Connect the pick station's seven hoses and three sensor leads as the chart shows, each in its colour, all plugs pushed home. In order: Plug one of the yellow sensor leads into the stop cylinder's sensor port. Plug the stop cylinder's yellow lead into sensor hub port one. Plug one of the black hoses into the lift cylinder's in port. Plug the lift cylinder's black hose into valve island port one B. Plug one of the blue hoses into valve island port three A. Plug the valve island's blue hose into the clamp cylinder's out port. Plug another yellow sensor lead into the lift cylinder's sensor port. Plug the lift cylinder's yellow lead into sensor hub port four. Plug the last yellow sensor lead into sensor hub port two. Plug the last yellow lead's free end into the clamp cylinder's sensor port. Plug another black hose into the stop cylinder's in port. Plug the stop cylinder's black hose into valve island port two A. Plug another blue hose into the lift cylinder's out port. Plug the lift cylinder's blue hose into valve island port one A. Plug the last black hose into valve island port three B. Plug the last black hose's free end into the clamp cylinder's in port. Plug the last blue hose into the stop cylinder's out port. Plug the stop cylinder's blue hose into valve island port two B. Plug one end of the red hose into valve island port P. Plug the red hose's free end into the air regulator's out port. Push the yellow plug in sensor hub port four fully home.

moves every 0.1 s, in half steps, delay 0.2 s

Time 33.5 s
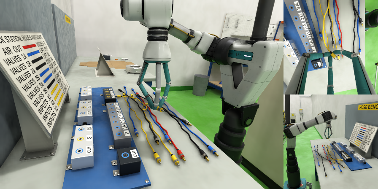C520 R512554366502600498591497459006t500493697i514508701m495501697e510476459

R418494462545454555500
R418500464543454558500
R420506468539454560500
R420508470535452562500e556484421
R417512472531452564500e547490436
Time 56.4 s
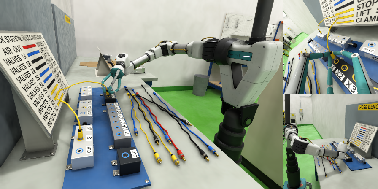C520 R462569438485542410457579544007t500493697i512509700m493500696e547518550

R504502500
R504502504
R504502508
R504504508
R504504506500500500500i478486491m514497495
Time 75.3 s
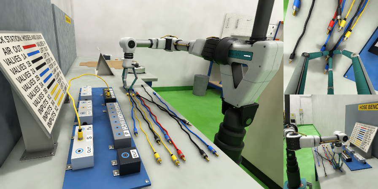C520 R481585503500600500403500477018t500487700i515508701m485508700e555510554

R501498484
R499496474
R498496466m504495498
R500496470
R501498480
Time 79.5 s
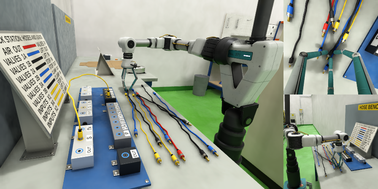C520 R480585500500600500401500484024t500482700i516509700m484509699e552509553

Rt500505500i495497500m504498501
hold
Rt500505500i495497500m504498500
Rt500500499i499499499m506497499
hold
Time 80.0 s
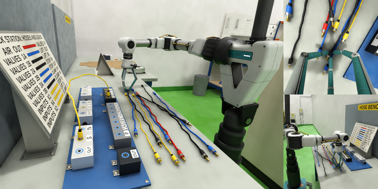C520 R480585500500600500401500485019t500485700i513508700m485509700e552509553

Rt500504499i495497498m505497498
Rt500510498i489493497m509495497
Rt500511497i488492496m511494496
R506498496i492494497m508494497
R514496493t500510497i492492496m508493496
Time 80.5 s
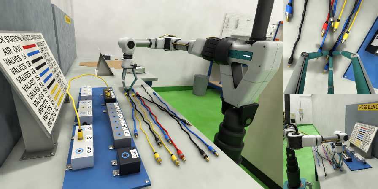C520 R480586500500600500401500485012t500487699i509507699m489507699e552509553

R521496487t500511497i492491496m508492496
R525496485t500512496i491490495m509491495
R527496483t500507498i497494498m502495499
R527498483
R527498483
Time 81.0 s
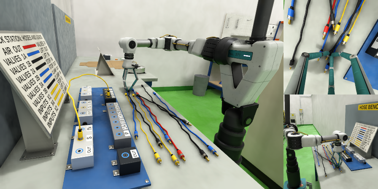C520 R482585498500600500401500485006t500488699i504507698m494507697e553509553

R527498483
R527498483
R527498483
R523498485
hold
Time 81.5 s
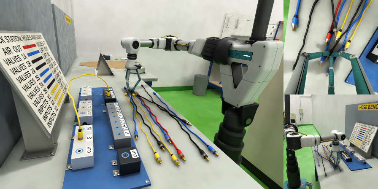C520 R487585495500600500401500485006t500489699i504507698m494506698e554509554

hold
hold
hold
Rt500505499i498495499m503497499
Rt500502499i499498499m501499499
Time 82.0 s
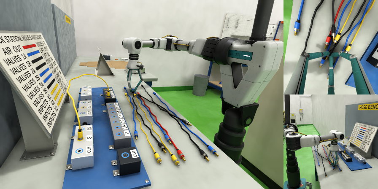C520 R490585494500600500401500485006t500489699i504507698m494506698e555509554

Rt500499500i501500500m499500500
Rt500499500i501501500m499500500
Rt500498500i502501500m498501500
Rt500498500i502501500
R502498498t500496500i504502500m496502500
hold
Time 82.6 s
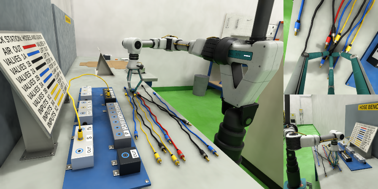C520 R490585494500600500401500485009t500487699i505508698m492507698e555509554

Ri505501501m497501501
Ri505500501m497501501
Rt500499501i505500501m497500501
R504492498t500498501i504500501m497500501
R504484498
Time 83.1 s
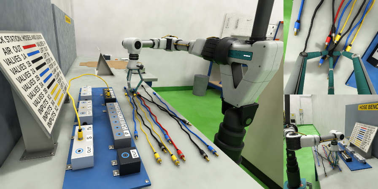C520 R490585494500600500401500485018t500483699i512510699m488509699e555509554

R502474498
R502468498
R502468498m499500500
R502474498
R502482498
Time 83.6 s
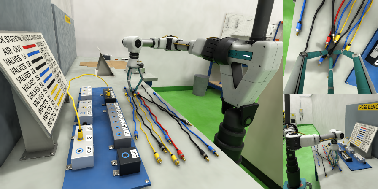C520 R490582494500600500401500485023t500482700i515510700m485509699e555509554

hold
hold
hold
R504506500500506500500
R504518502500512500500
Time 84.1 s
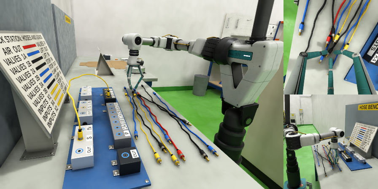C520 R490579494500600500401500485023t500482700i515510700m484509699e555509554

R504526502500516500500
R504528502500514500500
R502524500
R504518500
R504512498
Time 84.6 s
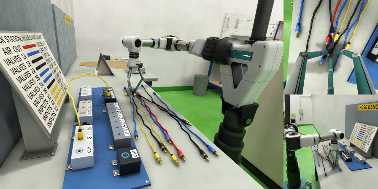C520 R490584494500600500400500492023t500482700i515510700m484509699e555509554

R502504498
hold
Rt500503500i498498500m503499500
Rt500505500i496497500m504498500
Rt500505500i496497500m504498500
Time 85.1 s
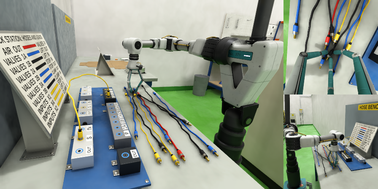C520 R490586494500600500400500493023t500482699i515510700m484509699e555510554

Rt500505500i499499500m504497500
Rt500500499m504497500
Rm505497500
Rm506496500
Rt500499500m506496499
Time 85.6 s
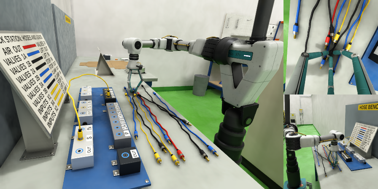C520 R490586494500600500400500493016t500485699i513508700m489507700e555510554

Rt500499501m506495499
Ri499499500m502498499
Rt500504499i493496498m508495497
Rt500507497i490494496m511493495
Rt500507498
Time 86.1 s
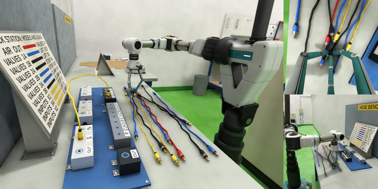C520 R490586494500600500400500493013t500484700i512507700m493505700e555510554

R501498490t500507498i494496498m508493496
R499496480
R498494472i495497498
R498496470
R499496478
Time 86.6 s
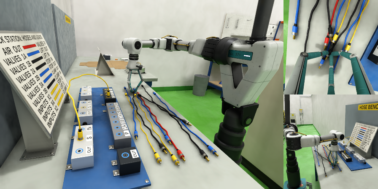C520 R490586493500600500400500493006t500485699i507505698m497504699e554510554

hold
Rt500507498i494496498m508493496
Rt500508498i493495497m510492495
Rt500509497i491495496m511491494
hold
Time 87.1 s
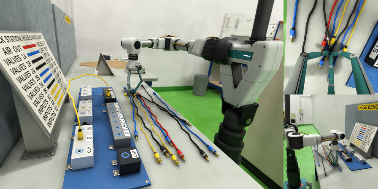C520 R489585490500600500400500493005t500486699i507504698m497504699e552509552

Rt500505499i496497499m507493497
hold
R502498498m505495498
Rt500502499i498499499m502498499
Rt500500499i500500499m500500499
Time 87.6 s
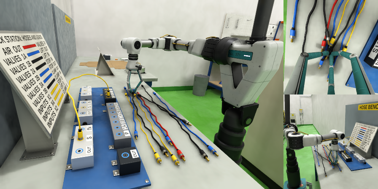C520 R489585489500600500400500493005t500486699i507504698m498504699e552509552

Rt500499500i501501500m499501500
Rt500498500i501501500m498501500
Rt500497500i502501500m498501500
Rt500496500i503502500m497502500
Rt500497500i504502500m496502500
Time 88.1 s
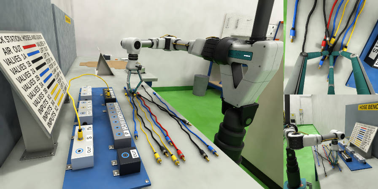C520 R489585489500600500400500493009t500485698i508505698m496505699e552509552

Rt500498501i504502501m491504500
Rt500500501i504502501m492503500
Rt500501501m494501500
R502490498
R502482500
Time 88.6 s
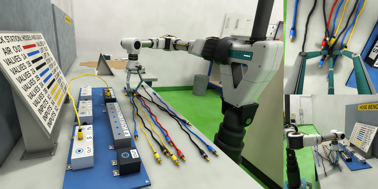C520 R489585489500600500400500493022t500481699i514508699m486510699e552509552

R502472498i501500500
R502468498
R502468498
R502474498
hold
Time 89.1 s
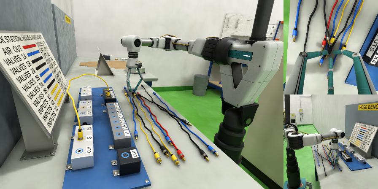C520 R489582489500600500400500493023t500482699i516509699m485509699e552509552

hold
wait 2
R506504500t500498500i502501500m498501500
R508514500500498502500
R510524501
R510528499
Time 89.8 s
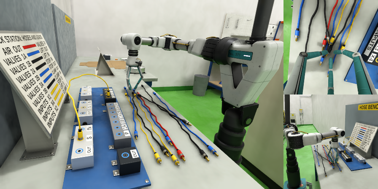C520 R489579489500600500400500493024t500481699i516509699m484509699e552508552

R506526498500498500500
R504524498
R502518498
R502514498
hold
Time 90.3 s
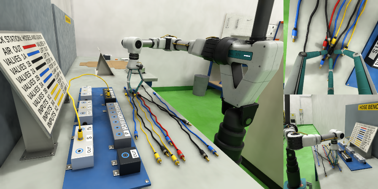C520 R490585490500600500400500492027t500480699i517510699m483510699e553509553

hold
Rt500499501
hold
hold
R502496500t500500501i499500500m501499500
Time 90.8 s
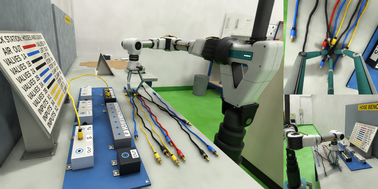C520 R490586490500600500400500492027t500481699i517510699m483510699e552510553

R502488500t500502500i497498499m503498499
R502470498t500506498i491495497m509495497
R504456498t500501500i499500500m501500500
R504458498t500498501m497502502
Ri504502502
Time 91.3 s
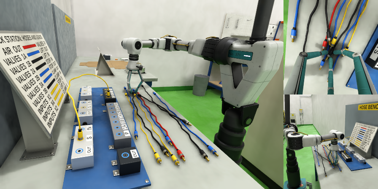C520 R490585490500600500400500492018t500483699i513508698m487508698e552509553

R502488498
hold
hold
hold
R502506498e502496504
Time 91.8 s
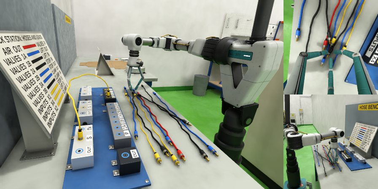C520 R490580490500600500400500492024t500482700i516509699m484509700e553509553

R502516498e502496502
R502522498
R502524498
R504520500
R504516498
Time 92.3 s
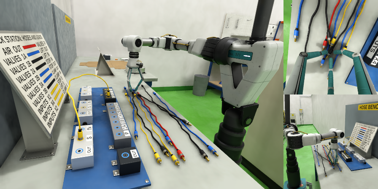C520 R490583490500600500400500492024t500482700i516509699m484509700e552508553

R502510498
hold
hold
Rt500503500i498499500m503498500
Rt500505500i496498500m505497500
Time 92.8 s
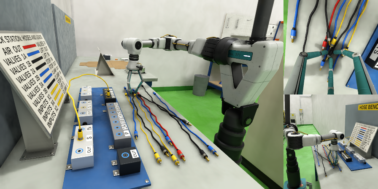C520 R490586489500600500400500492024t500482700i516509699m484509700e552509553

Rt500505500i496498500m505497500
Rt500505500i496498500m505497499
Rt500506499i496497500m505496499
Rt500507499i496497500m505496499
Rt500502499i495496499
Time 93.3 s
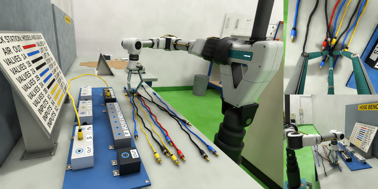C520 R490586489500600500400500492015t500485700i512508700m489508700e552509553

Ri495496499m505496499
Ri495496499m505495499
Ri495496500m505496500
Rt500502499m505496499
Ri494495499m506495499
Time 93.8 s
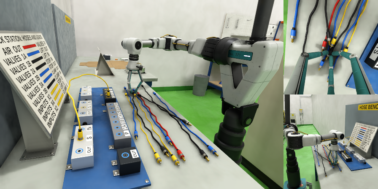C520 R490586489500600500400500492010t500484700i508506700m493506700e552509553

Ri493494499m506494499
Rt500502500m506495499
Rt500502499i493494498m507495498
R504500500t500507498i491493496m509493496
Rt500511497i487492494m513492494
